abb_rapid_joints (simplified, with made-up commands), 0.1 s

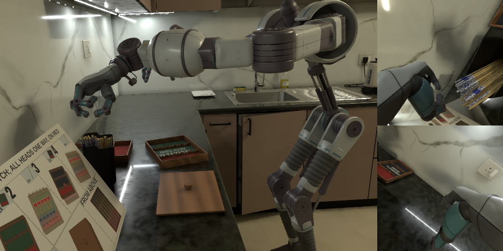R joints 74 65 -40 121 -124 83 -135, 677 -333 1065, 0 0 -100, 100 0 0, 119, tips 21 -14 152, 30 130 154, 6 130 155. L joints 107 44 -85 80 27 -76 28, 945 425 1066, 9 69 -71, -100 4 -9, 3, tips 24 -42 133, 27 -75 136, 8 -54 93. Torso joints 469. Base. Camera 814 1361 1284, -16 -95 -28, -98 18 -4
T_ROB_R: MoveAbsJ [74.0,65.3,-39.8,120.9,-124.0,82.5,-135.5], v10, fine, tool0;
T_ROB_R: g_MoveTo 119.0;
T_ROB_R: Set_thumb [21.3,-13.6,151.9];
T_ROB_R: Set_index [30.0,129.6,153.6];
T_ROB_R: Set_middle [5.7,130.3,154.5];
T_ROB_L: MoveAbsJ [107.5,44.5,-84.6,80.5,27.3,-76.2,27.5], v10, fine, tool0;
T_ROB_L: g_MoveTo 2.8;
T_ROB_L: Set_thumb [24.4,-41.6,133.4];
T_ROB_L: Set_index [26.9,-75.2,135.6];
T_ROB_L: Set_middle [8.5,-54.5,93.1];
Set_torso [469.3];
Set_base [0.0,0.0,0.0];

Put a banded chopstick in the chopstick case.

T_ROB_R: MoveAbsJ [73.9,65.4,-39.8,120.9,-124.0,82.4,-135.5], v20, fine, tool0;
T_ROB_L: MoveAbsJ [107.2,41.7,-84.6,77.6,28.5,-78.6,27.2], v150, fine, tool0;
T_ROB_L: g_MoveTo 2.5;
T_ROB_L: Set_thumb [24.4,-41.7,133.4];
T_ROB_L: Set_index [26.7,-75.4,135.0];
T_ROB_L: Set_middle [8.1,-54.5,93.2];
Set_base [-0.1,0.3,0.0];
